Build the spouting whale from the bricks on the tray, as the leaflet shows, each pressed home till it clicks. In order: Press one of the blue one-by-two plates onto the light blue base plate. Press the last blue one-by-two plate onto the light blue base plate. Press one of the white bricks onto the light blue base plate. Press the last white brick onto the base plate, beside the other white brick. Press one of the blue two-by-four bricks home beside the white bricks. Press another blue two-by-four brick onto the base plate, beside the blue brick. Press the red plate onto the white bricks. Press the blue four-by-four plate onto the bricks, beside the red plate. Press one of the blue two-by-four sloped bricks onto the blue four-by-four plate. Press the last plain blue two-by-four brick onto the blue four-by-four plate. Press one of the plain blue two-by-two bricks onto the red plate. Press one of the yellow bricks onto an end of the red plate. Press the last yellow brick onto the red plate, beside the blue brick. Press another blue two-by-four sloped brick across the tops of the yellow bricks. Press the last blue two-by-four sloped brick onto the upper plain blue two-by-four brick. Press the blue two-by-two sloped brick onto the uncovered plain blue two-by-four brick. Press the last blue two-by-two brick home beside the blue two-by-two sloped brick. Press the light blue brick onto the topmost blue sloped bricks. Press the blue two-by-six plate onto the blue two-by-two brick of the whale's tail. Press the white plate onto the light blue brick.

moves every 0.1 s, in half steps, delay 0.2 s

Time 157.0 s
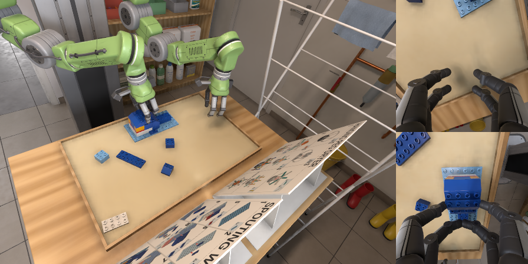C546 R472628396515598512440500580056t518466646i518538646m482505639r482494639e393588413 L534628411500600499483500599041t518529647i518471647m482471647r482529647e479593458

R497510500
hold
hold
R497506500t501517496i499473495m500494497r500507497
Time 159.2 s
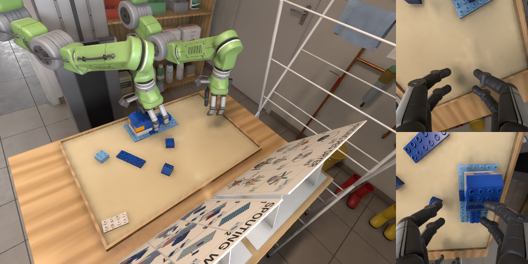C546 R479628389513598514440497580075t518456646i518547642m482544647r482457646e403585408 L533628412500600499483501599041t518529647i518471647m482471647r482529647e479593458

R494538498
R493520500i500491508
R494500501i500490507
R496488499i500491506
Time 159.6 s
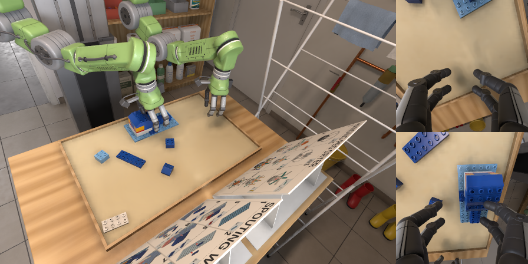C546 R479627389512598515440495580074t518456646i518547645m482544647r482457646e403585408 L534628412500600499483501599041t518529647i518471647m482471647r482529647e479594457

R497482498
R497484500i500493501
Ri500502497
Ri500505496
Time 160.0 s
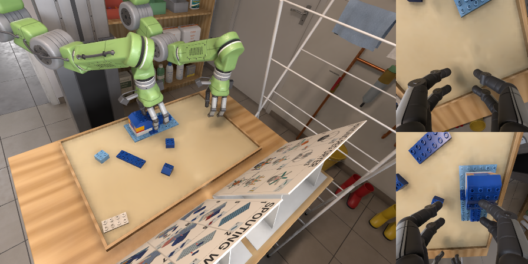C546 R479624388514598512440499580066t518456646i518538651m482544647r482457646e401584408 L534628411500600500483500599041t518529647i518471647m482471647r482529647e479593458

hold
R498500499t500503500i500499498m500497500r500503500
R504494488499496502500i500495499m500495500r500505500
R512490474498488503500t500514499i500479497m500480498r500521498
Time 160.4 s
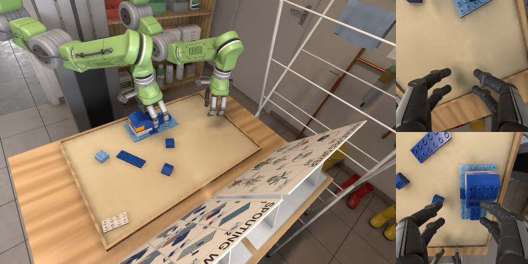C546 R479624388515598512440500580069t518457646i518542647m482543647r482457646e401585409 L534628412500600499483501599041t518529647i518471647m482471647r482529647e479593458

R525492451495476504500t500501500i500498500m500498500r500502500
R538502428492466507500t500499500i500504500
R551516408488458509500t500496500i500509501r500492501
R556528397485454509500m500503500
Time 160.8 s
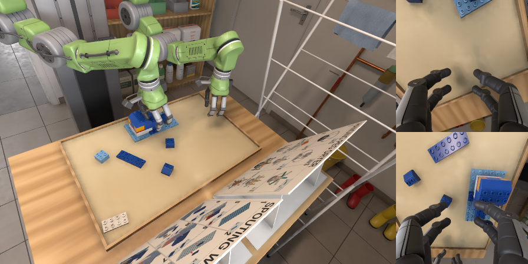C546 R485623378510599511427500569056t518462646i518534646m482536646r482465646e410579403 L534628412500600499483501599041t518529647i518471647m482471647r482529647e478593458

R553536402484456508500
R543540417486462505500
R529544442489472501500
R515542464493482500500
